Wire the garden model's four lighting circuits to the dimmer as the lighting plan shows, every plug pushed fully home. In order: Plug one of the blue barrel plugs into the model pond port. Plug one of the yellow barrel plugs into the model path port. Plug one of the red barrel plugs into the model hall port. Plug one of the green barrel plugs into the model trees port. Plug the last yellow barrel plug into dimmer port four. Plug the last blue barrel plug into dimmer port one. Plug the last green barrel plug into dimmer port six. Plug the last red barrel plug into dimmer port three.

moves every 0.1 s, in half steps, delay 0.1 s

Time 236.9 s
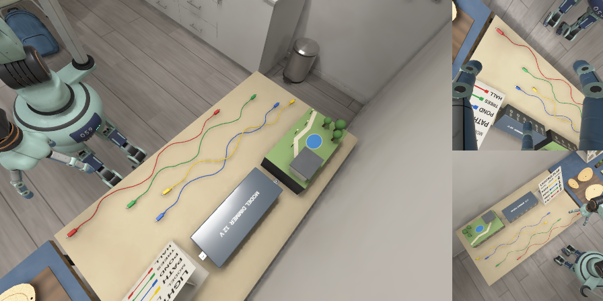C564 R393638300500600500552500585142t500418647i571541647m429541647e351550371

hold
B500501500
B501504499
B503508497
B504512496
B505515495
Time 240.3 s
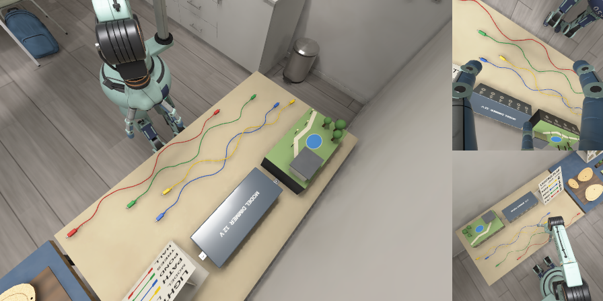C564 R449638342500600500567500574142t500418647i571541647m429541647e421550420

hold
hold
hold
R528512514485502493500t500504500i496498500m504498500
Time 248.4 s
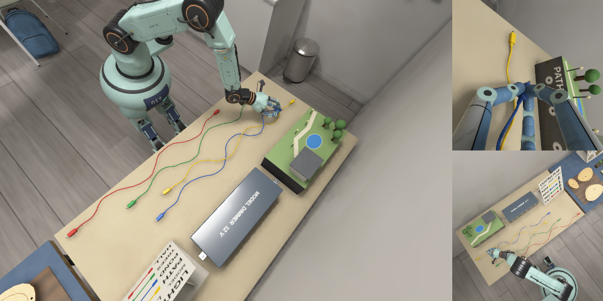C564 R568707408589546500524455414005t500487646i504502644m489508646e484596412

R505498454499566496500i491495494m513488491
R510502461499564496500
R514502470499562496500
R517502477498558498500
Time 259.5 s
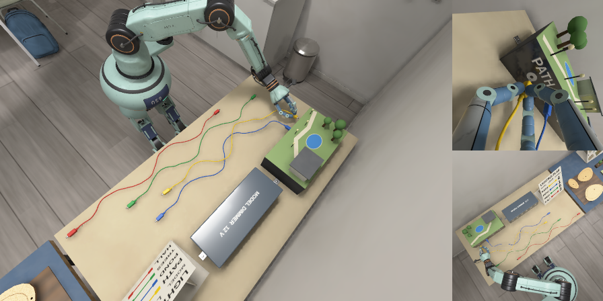C564 R588708404565542437454455423006t500486646i504502645m488508646e496612438

R508502491
R508500493
R508500493
R508500493
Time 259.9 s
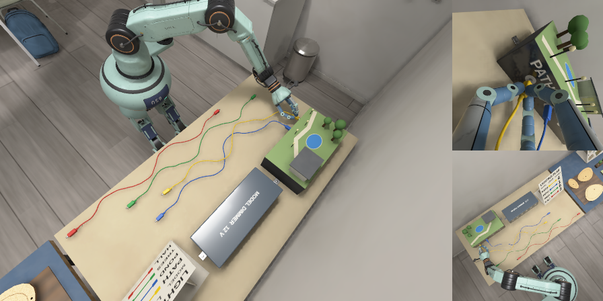C564 R590708403565542436454455424006t500486645i504502644m488508646e497614438

Rt500511494i496498498m511488491
Rt500512494i495497498m513487491
Rt500514493i493496497m514486490
hold
Rt500516491i490494494m517484487
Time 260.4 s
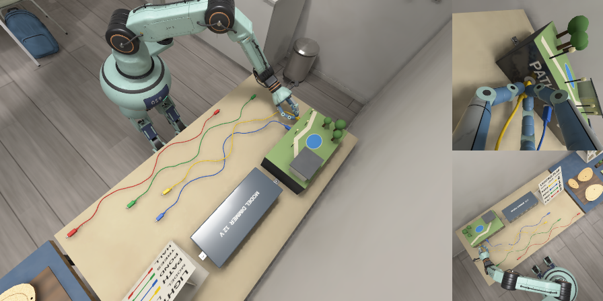C564 R591708402565542436454455423005t500486645i504502645m488507646e497614437

R507502495500502500500t499523486i481489486m526480478
R512500492t499525484i480488484m527479476
R512502490m527479476
R513504488
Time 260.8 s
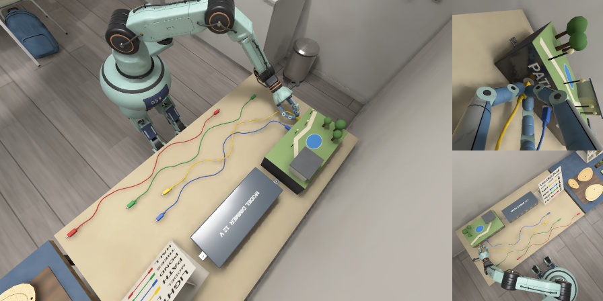C564 R591708402564542436453455424004t500487645i503501644m489507646e497614437

R513506486
R513506488
Rt500522487i476486478m529483477
R510506490
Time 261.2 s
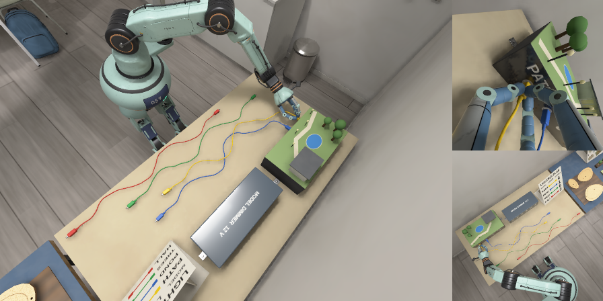C564 R592708401564542436453455424004t500487645i502501644m488507646e497615437

hold
Ri479487481m527480478
Rt500516491i483490486m521485485
R505504495t500506498i494496496m508494496
R502500498t500499500i501500500m499500500
R502498500t500497500i503502500m497501500
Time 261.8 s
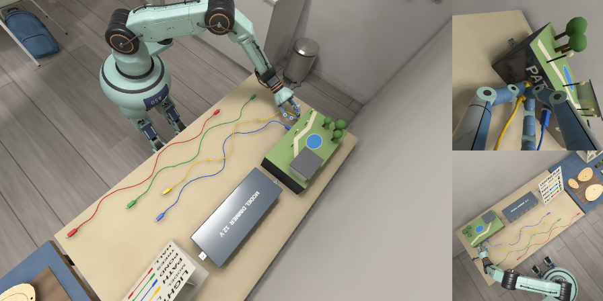C564 R593707401565541436453455424003t500487645i501501643m490509646e497615437

R500498500t500495499i505503500m496502499
R495496505t500492500i515509502m493502500
R488494508t500494501i514508503
R476488509t500498502i511506503m496500501
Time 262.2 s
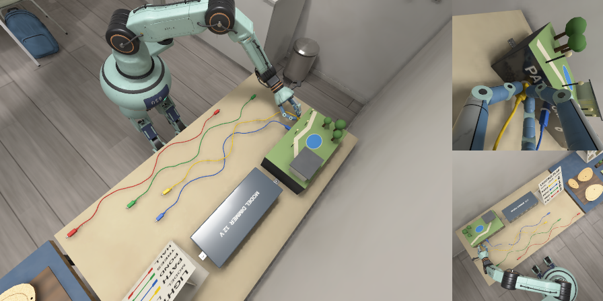C564 R592707401564542436453455424014t500481645i507504643m485511645e497614437

R461484508500498500500i506503502m499499501
R442486506500492500500
R424488501500484500500m500499500
R409492493500472502500
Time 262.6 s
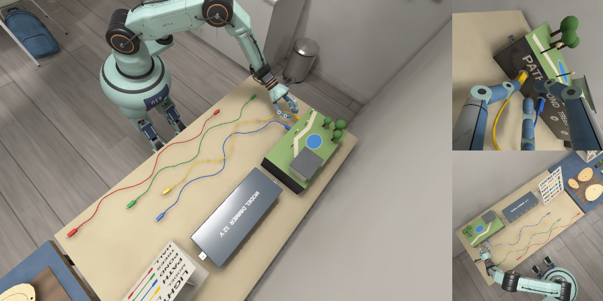C564 R584704403566542438455455423026t500479647i518510646m482511647e494606437

R398496489499460504500t500499500
R394500490499454504500
R392502490499450504500
R390504487501448504500
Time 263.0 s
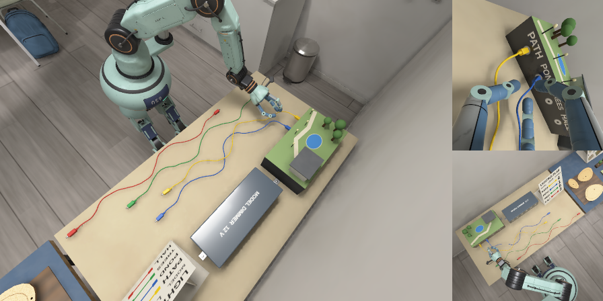C564 R563703402580543457478454414027t500478647i518511646m482511646e487594427

R390504487501448504500
R393504486500448502500
R393506486500448502500
R395508486501448504500
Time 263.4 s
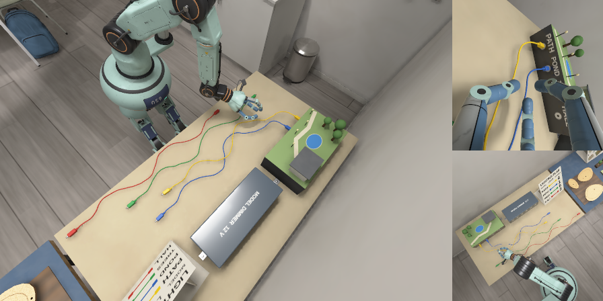C564 R540703401589545489513453412027t500478647i518511646m482511646e478589407

R395508486501448504500
R395508486500448502500
R395510486500446502500
R395514486501446504500
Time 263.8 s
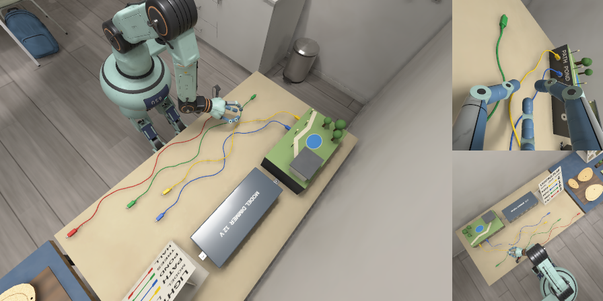C564 R517705400586547522545454423027t500478647i518511646m482511646e464589387

R399516485499448504500
R411516488499450504500
R424516492499452504500
R442518496499464504500
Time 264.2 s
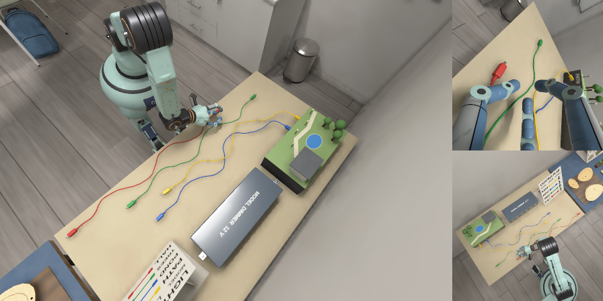C564 R496707399571548551571455445027t500478647i518511646m482511646e451591375

R460518498499476504500
R480512498500488502500
R494506499
hold
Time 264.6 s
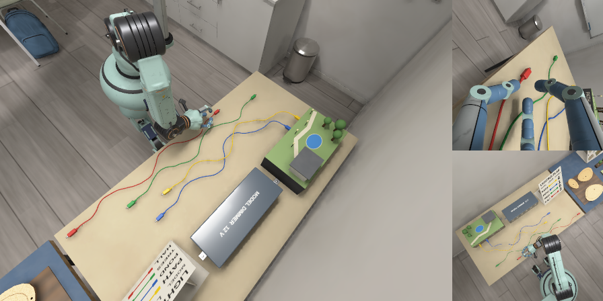C564 R486711399559550564580457459027t500478647i518511646m482511646e448594371

hold
R510500510
R520502523
R524506532
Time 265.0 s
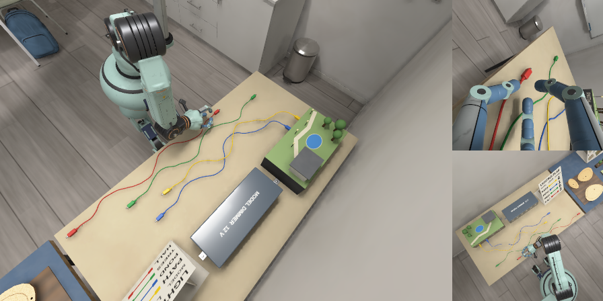C564 R487711400559550564581457460027t500478647i518511646m482511646e448594371

R526510534
R523516529
R517518524
R513518517
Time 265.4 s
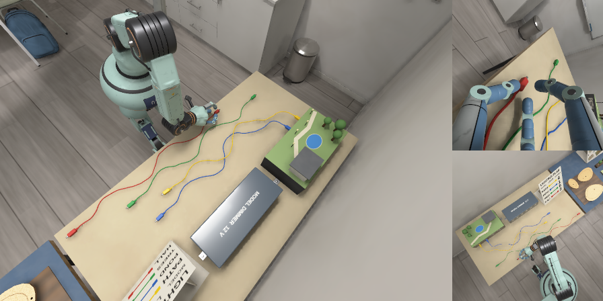C564 R492713407559550564581457460027t500478647i518511646m482511646e454595374

R508516510t500505500i497498500m504498500
R503512505
R500508500t500505500i497498500m504498500
R500506498t500505500i497498500m504497500
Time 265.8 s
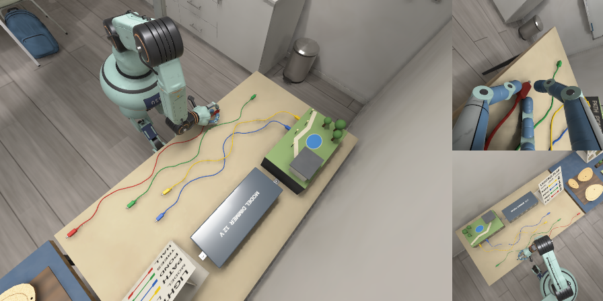C564 R494716409559550564581457460021t500482647i516509646m484509646e457599374

R500506500t500505500i497498500m504497500
R500504500t500500499i496498501m500499500
Rt500499500m499499500
Ri496498500
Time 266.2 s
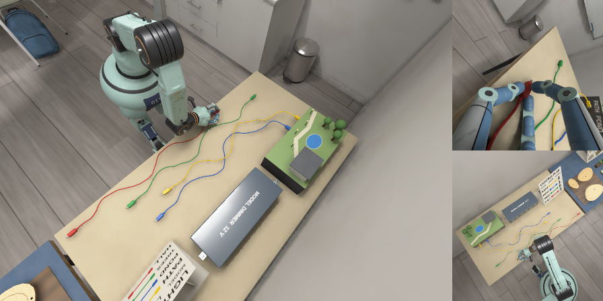C564 R494717409559550564581457460014t500486647i513507647m487509647e457600373

Ri495497500
Ri495497499
Ri495497499
Rt500501500i498499499m502497499
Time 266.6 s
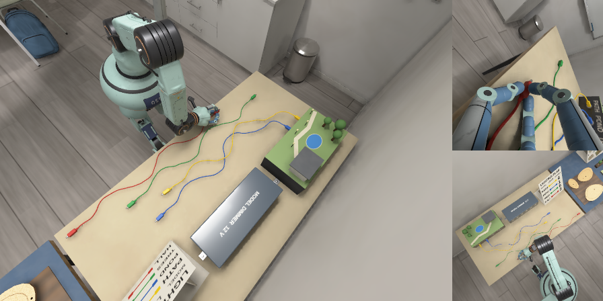C564 R494717409559550564581457460011t500485646i508505647m487509647e457600373

Rt500504498i495497497m506495497
Rt500508496i491495494m510492494
R505492497t500512494i487492491m515490491
R510478490500502500500t500512494i487492491m515489491
R523470480500510500500t500510495i491495494m513491492
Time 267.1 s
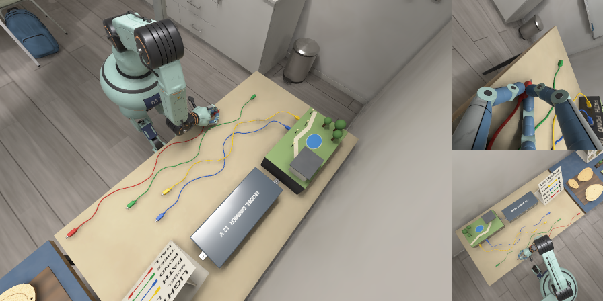C564 R494717409559550564581457460006t500486646i504502645m488509646e457599374

R535470470500520500500t500508496i494497496m510492494
R547472459498536498500
R558476449499552496500
R567482442501562496500t500510495i492496495m511491493
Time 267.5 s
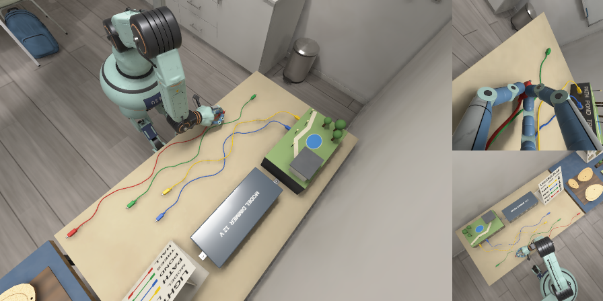C564 R502710402568550554573456448006t500486646i504502645m488509646e456593377

R572486439501564494500t500511494i491495494m513490491
R575490436499566494500t500513494i490494493m514489491
R575492436499566496500m514488491
R576494438499566496500
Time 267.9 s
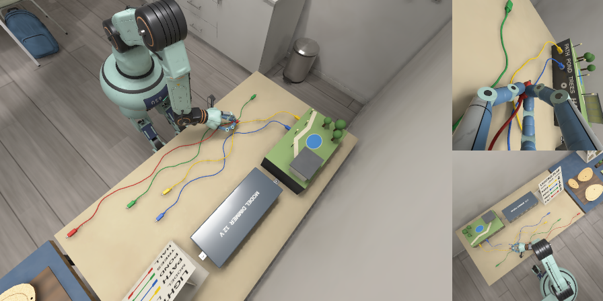C564 R518707388586547518541455421005t500487646i504502644m489508646e461591382

R576496438499568496500
R574500440499568496500
R571502443499566496500
R565504450499564496500
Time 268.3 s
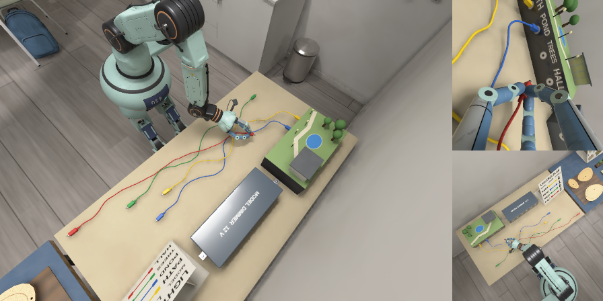C564 R534706373586545476499454411005t500487646i504502644m488509646e471592393

R555504460499560496500
R541504472498546498500
R529504479500530500500t500513493i491495494m514487490
R517502489500516500500
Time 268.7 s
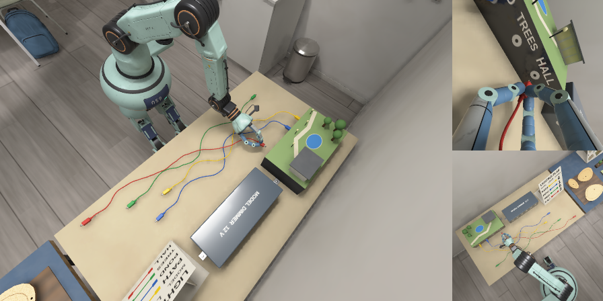C564 R545707363571542444463455419005t500487646i504502644m488509646e481596404

hold
Rt500511494i494496496m511488492
Rt500509495i496498498m509489493
hold
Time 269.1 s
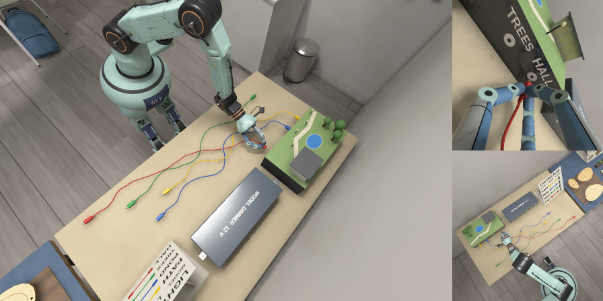C564 R547707361567542439457455422005t500487646i504502644m488508646e483597406

R500502498
R503504495498502500500i496498498
R508508491498504498500
R510506490
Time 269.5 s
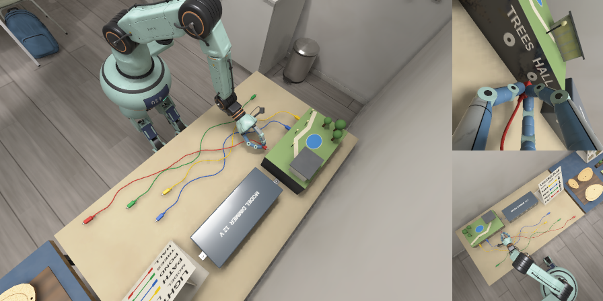C564 R547708361567542438457454422006t500486646i504502645m488508646e483598406

R508502491
R506500493
R508500493
R508500493i497498499
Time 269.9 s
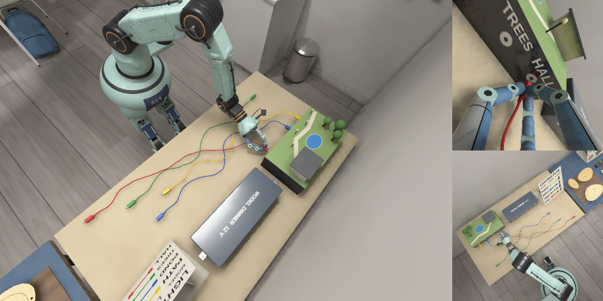C564 R549708359566541437455455423006t500486646i504502645m488508646e484600405

R508500493
Rt500511494i496498498m510488492
Rt499512494i495497497m512487492
Rt499513494i493496496m513487491
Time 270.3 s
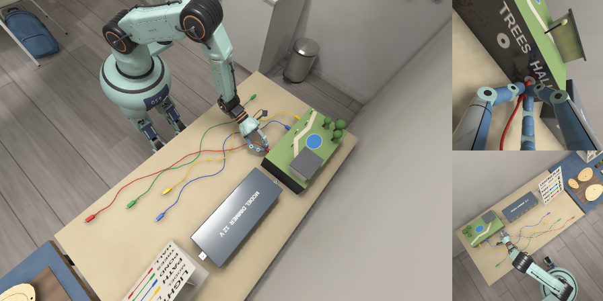C564 R550708358566541437455455423006t500486646i504502645m488508646e484600405

Rt499514493m514486490
R503502496t499516491i489494493m517485487
R505502495t499523485i480489484m526480478
R510502492500502502500t499525484i479488483m527479476
R510502490t499524484m527479476
R511504488502502500500t499524485
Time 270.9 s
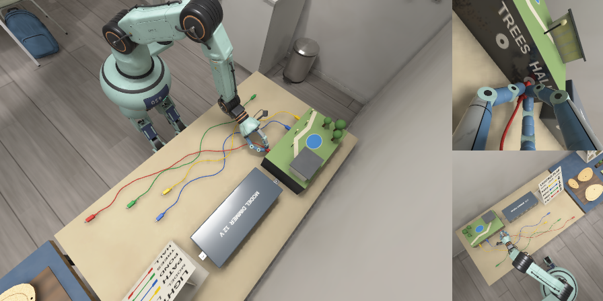C564 R551708357566541437455454423004t500487645i503502644m488508646e484600405

R513504486
R513506486
R510506490
Rt500522487i476486478m528483478
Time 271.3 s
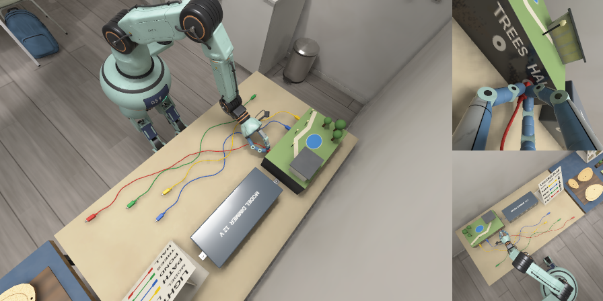C564 R552708357566541437455455423004t500488645i503502644m488508645e484600405

R508506489
hold
Rt500517491i482489486m521485485
R503504495t500506497i494496496m507494496
R498502498t500499500i501501500m499500500
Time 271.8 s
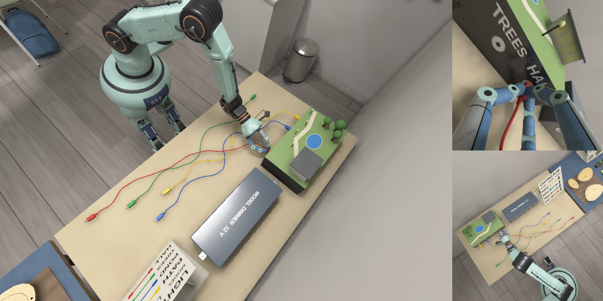C564 R552708356566541437455455423003t500488645i502501643m490509645e484600405

R498502500t500497500i503502500m497501500
R498500502t500496500i505503501m496502500
R495498505t500493500i515509502m492502500
R490492508t500492501i513508503m494501501
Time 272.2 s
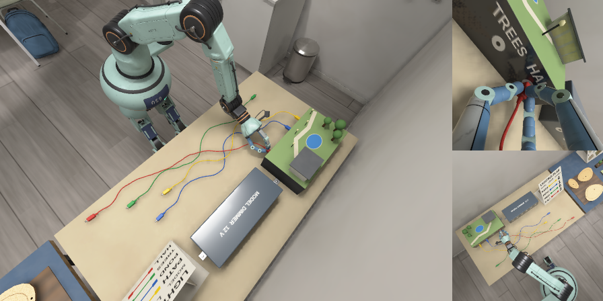C564 R552708356565542437454455423009t500484645i505503643m487510645e483600405

R487488516t500497501m497500501
R485484523500498500500i504502502
R482484535500492500500i502501501
R478488545500482502500
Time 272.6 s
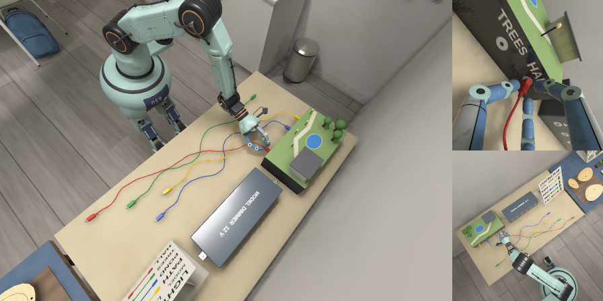C564 R549705360566542437455455423026t500478646i517510646m482511646e482597407

R476492554500466502500
R475496562499454504500
R471498570499446504500m499500500
R472502574499442504500
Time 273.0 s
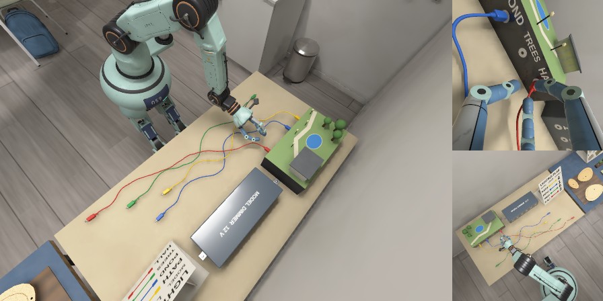C564 R544703372577543453474454415026t500479646i518511647m482511646e479592406

R474504574502440502500
R476506575502440502500
R476506575501440504500
R478508575501440504500
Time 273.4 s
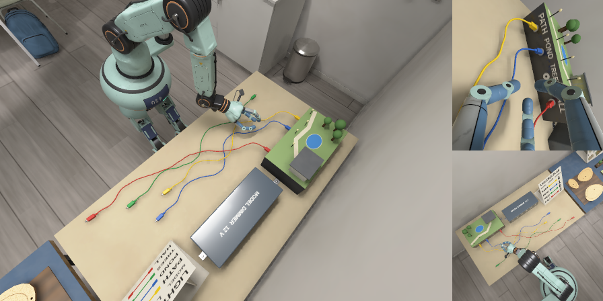C564 R539704389589545489512453412027t500479646i518511647m481511647e474590400

R480510576501440504500
R483512574501440504500
R483514570499438504500
R487514563499440504500
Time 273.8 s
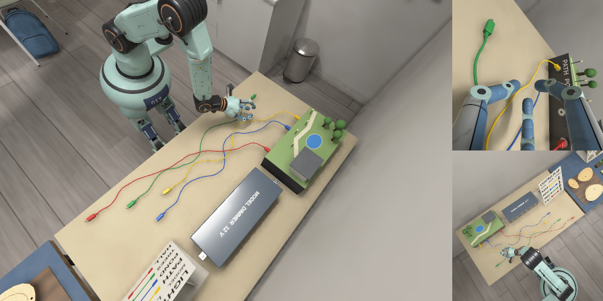C564 R535706407584548527549455426027t500479646i518511647m481511647e472590396

R493514556501444504500
R497514546501448504500
R499516535499460504500
R501516525500474502500
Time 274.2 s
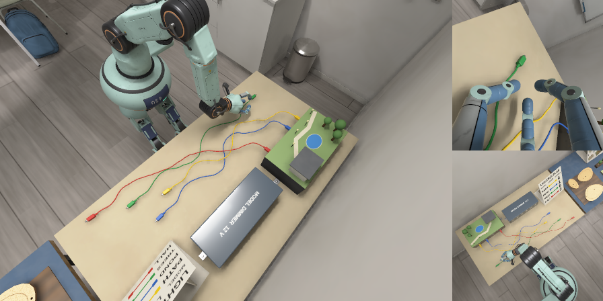C564 R532709420565550558576456452027t500479646i518511647m481511647e474594395

R501510515500486500500
hold
hold
hold
